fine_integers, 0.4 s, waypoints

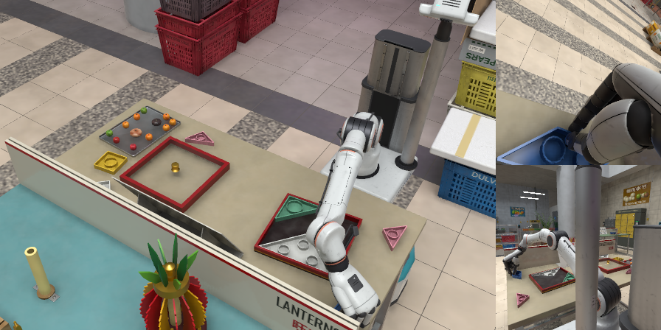R 764 303 25, -1 0 -100, 27 96 0, 0, tips 21 56 176, 23 74 178, 9 62 97, -14 57 87, -29 57 78. Base. Camera 1664 502 1348, -63 -41 -66, -56 83 2
76357,30331,2472,-4210,-31047,39,0,2086,5586,17623,2338,7417,17842,922,6171,9709,-1367,5710,8678,-2949,5674,7802,0,0,0

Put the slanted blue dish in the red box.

76392,30390,3430,-4204,-31045,-8,30,2281,7302,17012,2614,5550,17099,925,6226,9075,-1459,5846,8162,-2987,5847,7318,-2,-1,-1
